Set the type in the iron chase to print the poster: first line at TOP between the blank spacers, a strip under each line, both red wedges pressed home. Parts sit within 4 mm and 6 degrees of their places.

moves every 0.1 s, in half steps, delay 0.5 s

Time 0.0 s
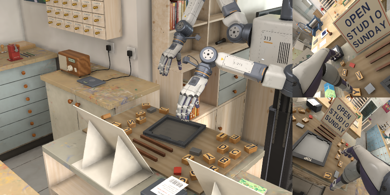C523 R527642667500600500430500429096t515488623i521606624m504606625r487607622l472604602e581530720 L534646557500600500570500571096t515512623i521394624m504394625r487393622l472396602e626610539

hold
B500497500
B500488500
B500477500
B500465500
B500455500
B500447500
B500442500
B500438501
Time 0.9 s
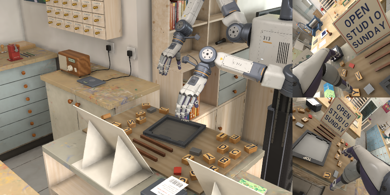C523 R524641669500600500430500429096t515488623i521606624m504606625r487607622l472604602e578530723 L531645559500600500570500571096t515512623i521394624m504394625r487393622l472396602e623610543

B500435501
B500435500
B500439500
B500445500
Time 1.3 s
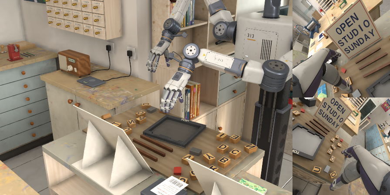C523 R507642686500600500430500429096t515488623i521606624m504606625r487607622l472604602e562530739 L514646576500600500570500571096t515512623i521394624m504394625r487393622l472396602e607610558

B500451500
B500459500
B500468501
B500479500
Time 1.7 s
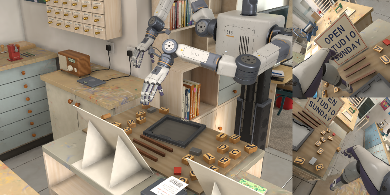C523 R487642706500600500430500429096t515488623i521606624m504606625r487607622l472604602e542530759 L494646596500600500570500571096t515512623i521394624m504394625r487393622l472396602e587610578

B500491500
hold
hold
hold
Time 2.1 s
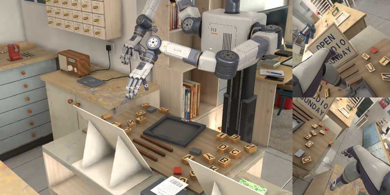C523 R473642719500600500430500429096t515488623i521606624m504606625r487607622l472604602e528530772 L481646609500600500570500571096t515512623i521394624m504394625r487393622l472396602e573610591

hold
hold
hold
hold
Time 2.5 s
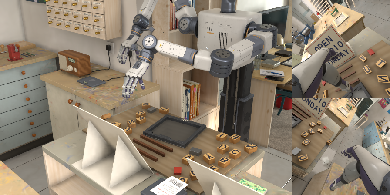C523 R472642720500600500430500429096t515488623i521606624m504606625r487607622l472604602e527530773 L479646610500600500570500571096t515512623i521394624m504394625r487393622l472396602e572610593

hold
hold
hold
E501500
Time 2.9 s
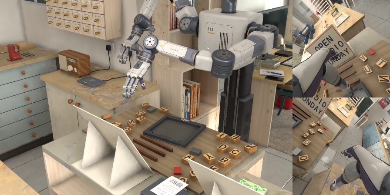C523 R472642720500600500430500429096t515488623i521606624m504606625r487607622l472604602e527530773 L479646611500600500570500571096t515512623i521394624m504394625r487393622l472396602e572610593

E514497
E541490
E572483
E592478
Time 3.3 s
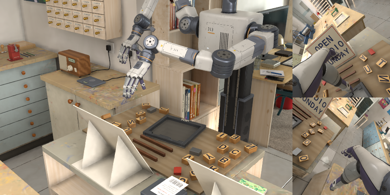C523 R472641720500600500430500429096t515488623i521606624m504606625r487607622l472604602e527530773 L479646610500600500570500571096t515512623i521394624m504394625r487393622l472396602e572610593

E591479
E569484
hold
hold
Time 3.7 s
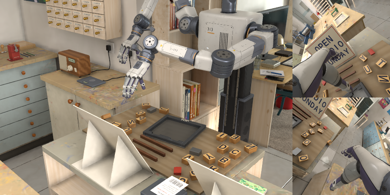C523 R472642720500600500430500429096t515488623i521606624m504606625r487607622l472604602e527530773 L479646610500600500570500571096t515512623i521394624m504394625r487393622l472396602e572610593

hold
hold
hold
hold
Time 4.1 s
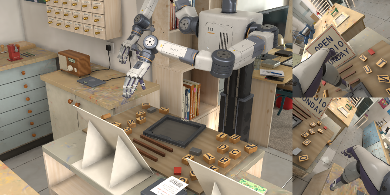C523 R472642720500600500430500429096t515488623i521606624m504606625r487607622l472604602e527530773 L479646610500600500570500571096t515512623i521394624m504394625r487393622l472396602e572610593

hold
Lm500501500
Li498500500m500515500r500508501l500501501
Li496500500m500547485r500538496l502520507
Li495500500m501555465r502563471l505552498
Lm502541453r502553450l507562471
Li498500500m502517465r502526452l505541452
Lm501505483r501504473l502513464
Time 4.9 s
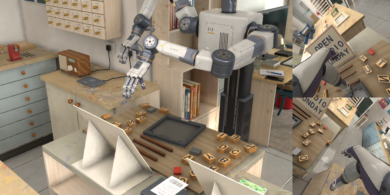C523 R472642720500600500430500429096t515488623i521606624m504606625r487607622l472604602e527530773 L479646610500600500570500571096t515512623i521394624m504395625r487393622l472396602e572610593

Ll500500483
hold
Rm500499500 Lm500500499r500500499l500499497
Ri498500500m500485500r500492501l500499501 Lr500500499l501500498
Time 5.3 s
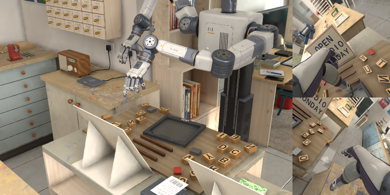C523 R472642720500600500430500429096t515488623i521606624m504606625r487607622l472604602e527530773 L479646610500600500570500571072t515512623i516396624m505454584r489459583l478458589e572610593

Ri496500500m500453485r500462496l502480507 Ll501500499
Ri495500500m501445465r502437471l505448498
Rm502459453r502447450l507438471
Ri498500500m502483465r502474452l505459452
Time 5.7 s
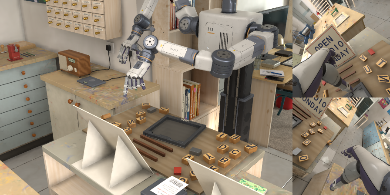C523 R472642720500600500430500429096t515488623i521606624m504606625r487607622l472604602e527530773 L479646610500600500570500571072t515512623i515395624m506457575r490460567l478462561e572610593

Rm501495483r501496473
Rl500500483
Rr500500497
Rm500500499l501500498
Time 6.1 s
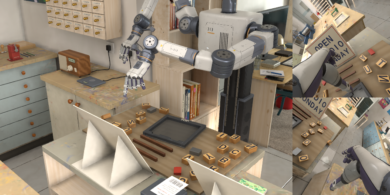C523 R472642720500600500430500429076t515488623i517605624m505553601r488552606l475565607e527530773 L479646610500600500570500571072t515512623i515395624m506456574r490460566l479461560e572610593

R499502499r500500499
R497506494500498500500l500501499
R494510491500496503500
R493516487500496503500
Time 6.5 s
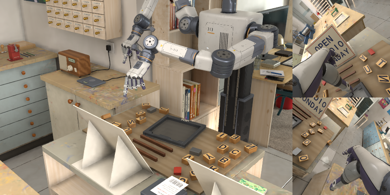C523 R472642720500600500430500429072t515488623i515605624m506543575r490540567l478538561e527530773 L479646610500600500570500571072t515512623i515395624m506456574r490460566l479461560e572610593

R489520483500496503500
R488524479500494506500
R488526473500492506500
R488528467498492507500
R486530463498492507500e454562528
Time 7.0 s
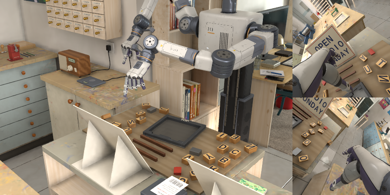C523 R471643719499600500431499428072t515488623i515605624m506544574r490540566l478539560e524533775 L479646610500600500570500571072t515512623i515395624m506456574r490460566l479461560e572610593

R485532459497494508500e451572530
R484532455498494510500e447580526
R484534449498494510500e447588523
R487532443498494510500e449596519
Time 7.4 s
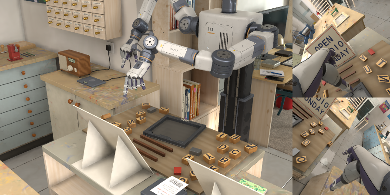C523 R469648714496600500434497425072t515488623i515605624m506544574r490540566l478539560e516541779 L479646610500600500570500571072t515512623i515395624m506456574r490460566l479461560e572610593

R488530439496494510500e450602515
R490528438496496510500e452608508
R491528436496498510500e455616499
R494526433496500510500e459622492
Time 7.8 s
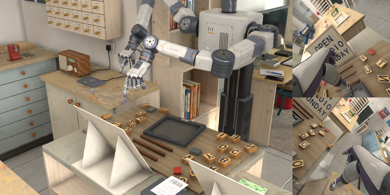C523 R466654706490599498438493422072t515488623i515605624m506544574r490540566l478539560e506557785 L479645610500600500570500571072t515512623i515395624m506456574r490460566l479461560e572610593

R497522433496502507500
R498518435497502506500
R502516436497504506500
R507514438497506503500
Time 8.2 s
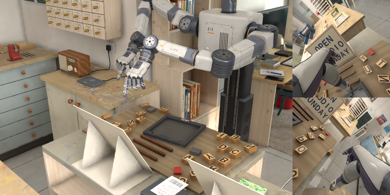C523 R463660693484599496442487420072t515488623i515605624m506544574r490540566l478539560e496578786 L479646610500600500570500571072t515512623i515395624m506456574r490460566l479461560e572610593

R509512441497506500500e491618456
R511512445499506499500e498614452
R515512449500508497500e505610448
R518510452500508494500e511604442
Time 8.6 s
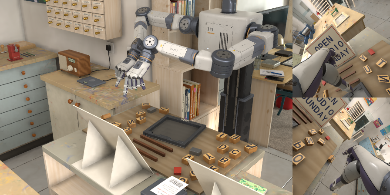C523 R462665680479598494442482421072t515488623i515606624m506544574r490540566l478539560e490603782 L479646610500600500570500571072t515512623i515395624m506456574r490460566l479461560e572610593

R519508456502506493500e516598439
R523510461503506492500e519590439
R525510465503506492500e524582438
R524508468502506490500e525572440
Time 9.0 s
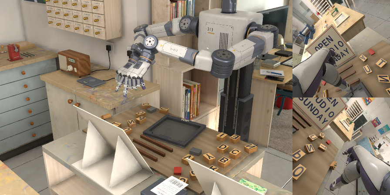C523 R464667669479598493438482424072t515488623i515606624m506544574r490540566l478539560e489626773 L479646610500600500570500571072t515512623i515395624m506456574r490460566l479461560e572610593

R526506472503504489500e528564442
R527506474503504489500e526554444
R526504478503502489500e526546449
R524504482503502489500e525540454
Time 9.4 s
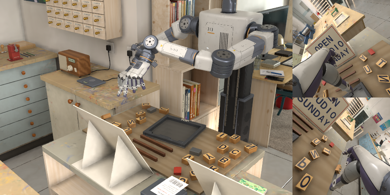C523 R468669660484599495434486427072t515488623i515606624m506544574r490540566l478539560e493645761 L479646610500600500570500571072t515512623i515395624m506456574r490460566l479461560e572610593

R521504485503502492500e522532459
R519504488503500492500e517526466
R514502489502500493500e516518473
R510502493501500496500e512512480
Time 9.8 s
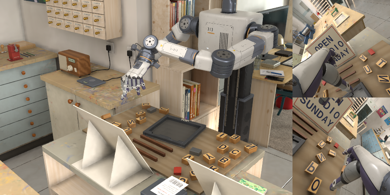C523 R474671654492600497430492429072t515488623i515606624m506544574r490540566l478539560e498656750 L479646610500600500570500571072t515512623i515395624m506456574r490460566l479461560e572610593

R507502496e507508487
R504502499501500499500
hold
hold
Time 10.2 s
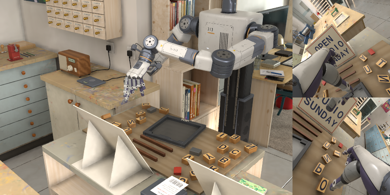C523 R478671652498600499430498429072t515488623i515606624m506544574r490540566l478539560e502662743 L479646610500600500570500571072t515512623i515395624m506456574r490460566l479461560e572610593

hold
R503502503t500510501i500490501 L508504500500506500500t500490501i500510501
R506506509t500512501i500489501 L520508497499516499500t500488501i500511501
R514514520t500514501i500486501 L551520492496540496500t500486501i500514501
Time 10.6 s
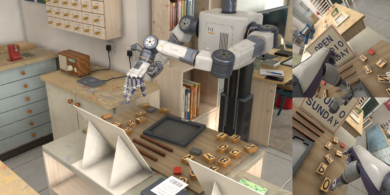C523 R479672651500600500430500429072t515488623i515606624m506544574r490540566l478539560e503663741 L479646610500600500570500571072t515512623i515395624m506456574r490460566l479461560e572610593

R522520531t500512500i500487500 L581532488493564496500t500488500i500513500
R529526539t500513500i500487500 L608542485492582497500t500487500i500513500e624526413
R533528543t500503500i500498500 L625548485490596496500t500497500i500502500
R535530544t500509500i500493500m500500498r500500499l501500499 L633550485489602497500t500491500i500507500m500500498r500500499l500499498
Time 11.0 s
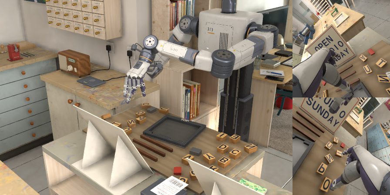C523 R479672651500600500430500429063t515493624i515599625m506544574r490540566l478539560e503663742 L480646610500600500572500570063t515507624i515401625m506456574r490460566l479461560e574611591

R532532544t500504500i500497500m500499500r500501500l501500500 L632552486489602500500t500496500i500503500m501500500r500500499l500499500
R529532544m500500501r500500501 L630550485490600501500m500500501r500500501
R529530541t500503500i500496500m500500501r500500501 L625550485490598501500t500497500i500504500m500500501r500500501e636486471
R529528541t499500500i499500500 L620548483491594506500t499500500i499500500e623482483
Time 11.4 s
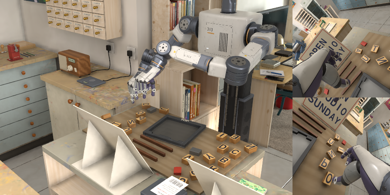C523 R484676657500600500430500429039t515509624i516583625m506544574r490540566l478539560e508663751 L497653608501600494595501531039t515491624i516417625m506456574r490460566l479461560e596616575

R528526537500500500500t500499500 L612544483493588507500t500501500
R525526537t500499500i500502500 L611544482494586506500t500501500
R525526534 L611542482496586507500i500499500
R524524533 L611544482497586508500
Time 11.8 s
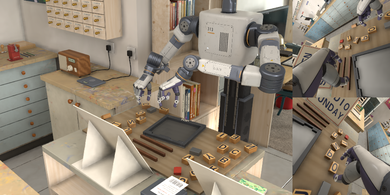C523 R490682666500600500430500429033t515514624i516580625m506543574r490540566l479539560e515662763 L523663604495599486593500462033t515486624i516420625m507457574r490460566l479460560e625617566

R519520526 L618548480498592510500
R512514519 L625552476498600510500
R506508509 L628552476501602510500e544500511
L625550476504600510500e532496508
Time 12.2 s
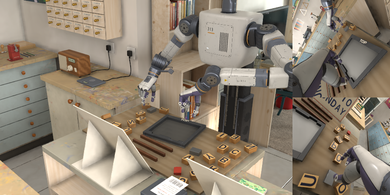C523 R496688674500600500430500429033t515514624i515580625m506543574r490540566l479539560e521659773 L545672601482598488554499416033t515486624i515420625m506456574r490460566l479460560e645616566

L618548478506594509500
L601542480506582506500
L570530485504556504500
L538518491503532500500
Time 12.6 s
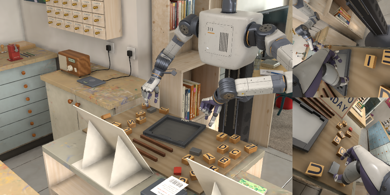C523 R499691679500600500430500429033t515514624i515580625m506543574r490540566l479539560e524657778 L569681597470595502492499400033t515486624i515420625m506456574r490460566l479460560e657618569

L516508496501514499500
L504504499
hold
hold
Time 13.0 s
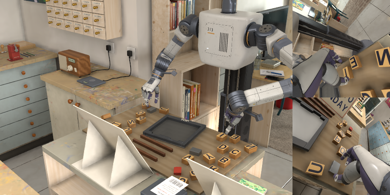C523 R499691679500600500430500429033t515514624i515580625m506543574r490540566l479539560e524658778 L591690594471593523437500422033t515486624i515420625m506456574r490460566l479460560e662618570

hold
R500506500
R499514499
R500530497
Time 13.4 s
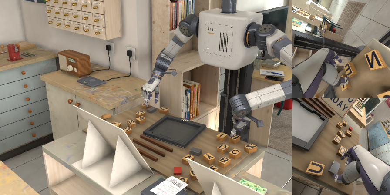C523 R499692679500600500430500429033t515514624i515580625m506543574r490540566l479539560e524658778 L594691594473593527430501429033t515486624i515420625m506456574r490460566l479460560e662618570

R500538497
R500534500
R499522499t500505500i500495500
R500512500
R500506500t500505500i500495500
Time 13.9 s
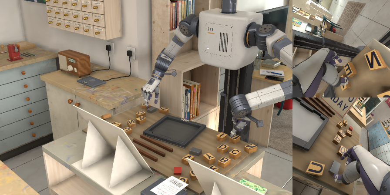C523 R499693679500600500430500429033t515514624i515580625m506543574r490540566l479539560e525658778 L594691594473593527430501429033t515486624i515420625m506456574r490460566l479460560e662618570

Rt500504500i500495500
Rt500502500i500497500
R500498500t501509499i501491499m500500498r500500498l500500498
R500492500t501516497i501485497m500500497r500500497l500500497
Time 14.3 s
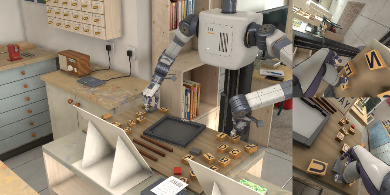C523 R499699678500600500430500429030t515516625i515577625m506543574r490540566l479539560e527659778 L594691594473593527430501428033t515486624i515420625m506456574r490460566l479460560e662618570

R500470500t501517496i502483496m500500497r500500497
R503448494500498500500t501519496i502482496m500500497r500500497l501500497
R512448475500496500500i502482496m500500497r500500497
R522460448500494500500m500500497r500500497l501501498
R542480409500488500500m500500497r500500497l500500498
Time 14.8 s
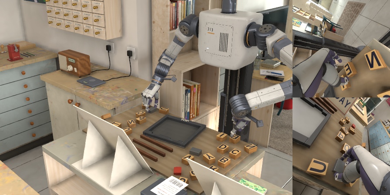C523 R499700678500600500430500429025t515519625i515574626m506543573r490540565l479539559e527659778 L594691594473593527430501428033t515486624i515420625m506456574r490460566l479460560e662618570

R557492378500484500500
R563498361500482500500m500500497r500501497l500500498
R560500366500484500500
R548504397500488500500m500500497l500501498
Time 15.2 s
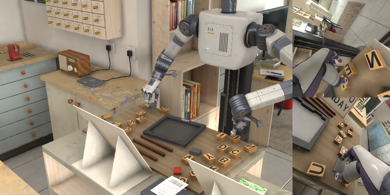C523 R501691675500600500431500428024t515519624i515574625m506544569r490540561l479539556e523662772 L594691594473593527430501428033t515486624i515420625m506456574r490460566l479460560e662618570

R532506433497492500500
R515504469497496500500m500501498r499501499l500501499
R507502490
hold
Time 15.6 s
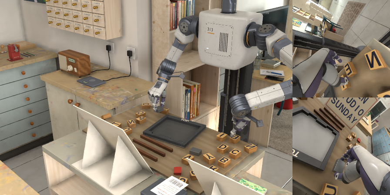C523 R511689651500600500439500421024t515519624i515574625m506544566r490540558l479540553e524674744 L594691594474593527430501429033t515486624i515420625m506456574r490460566l479460560e662618570

Rm500501500r500501499l500501499
hold
hold
R499504501500498500500
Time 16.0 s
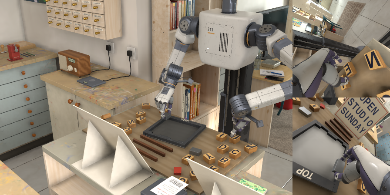C523 R517690639500600500443500418025t515519624i515574625m506544563r490541557l478541552e525676735 L594691594473593527430501429033t515486624i515420625m506456574r490460566l479460560e662618570

R497508503
R497518503
R499526501499500499500
R499532501
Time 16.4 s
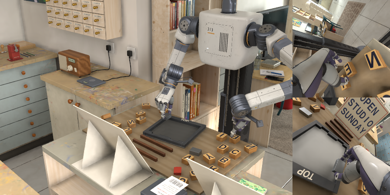C523 R517690639500600499443499418025t515519624i515574625m506545563r490542556l478542551e525676735 L594691594473593527430501428033t515486624i515420625m506456574r490460566l479460560e662618570

R497528503
R494518503
R494508503t501514497i502486497r500501500
Rt500505499i500495499r500501500
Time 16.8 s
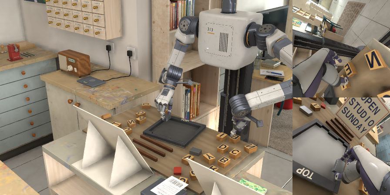C523 R517694639500600499444500417025t515519624i515574625m506545563r490542556l478542551e526676737 L594691594473593527430501428033t515486624i515420625m506456574r490460566l479460560e662618570

R500500500t500499500i500501500r500499500
R500496500t500497500i500503500r500499500
R497488500500498500500t500495500i500505500
R487472498499492501500i500505500m500499505r500499504l500498504e472488497
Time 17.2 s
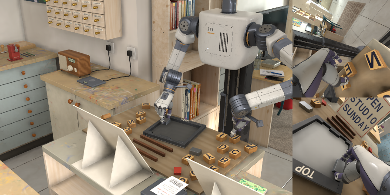C523 R516698640500600499444499417025t515519624i515574625m506545563r490542556l478542551e526676740 L594691594473593527430501428033t515486624i515420625m506456574r490460566l479460560e662618570

R470462498500480500500i500503500m500498507l500499503e451478498
R431470495503456500500m500498508r500499507l501498506e412456510
R391486491503432500500m500500506l501500503
R364494490500418500500m500500504r500500504l500500503
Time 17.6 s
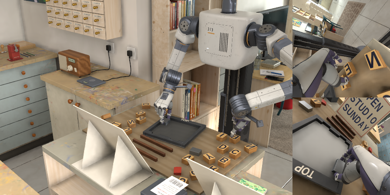C523 R516697640500600499444499417030t515516624i515577625m506545563r490542556l478542551e526676740 L594691594473593527430501428033t515486624i515420625m506456574r490460566l479460560e662618570

R357496491499416499500r500500502l500500502
R369498491499422499500t500501500r500500502e420432475
R386498491499432499500m500500501
R422498492499452499500l501500501
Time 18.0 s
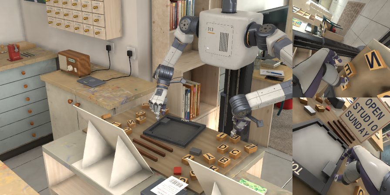C523 R504692639500600500469500405033t515513624i515580625m506543572r490540563l478540556e510668741 L594691594473593527430501428033t515486624i515420625m506456574r490460566l479460560e662618570

R462498495499474501500
R489502500
Rl500499501
hold
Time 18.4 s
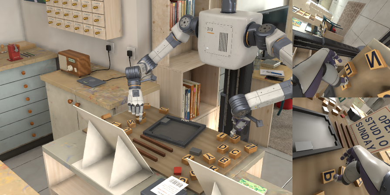C523 R478691637500600501522500402033t515514624i515580625m506543574r490540565l478540558e492653737 L594691594474593527430501428033t515486624i515420625m506456574r490460566l479460560e661618570

R500500500
hold
R500502500
R500506500
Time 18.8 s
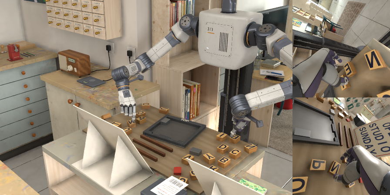C523 R473691637500600500533500406033t515514624i515580625m506543574r490541566l479539559e490651734 L594691594473593527430501428033t515486624i515420625m506456574r490460566l479460560e661618570

R501514501
R501528501
R501534499501502499500
R501528499
